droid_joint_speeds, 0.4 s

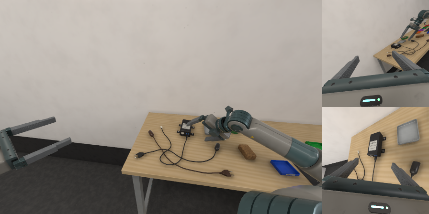R joints -46 63 57 135 -121 67 87, 460 -565 103, 72 -8 -69, -63 -48 -61, 128. L joints 44 21 -17 105 -90 63 -45, 665 25 256, 28 -96 -7, -93 -25 -26, 128. Torso joints 598. Camera 126 -56 553, 71 -53 -46, -60 -80 0

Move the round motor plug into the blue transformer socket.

[0.04, -0.01, 0.07, 0.03, 0.05, 0.12, -0.03, 0.00, 0.00, 0.00, 0.00, 0.00, 0.00, 0.00, 0.00, 0.00, 0.000]
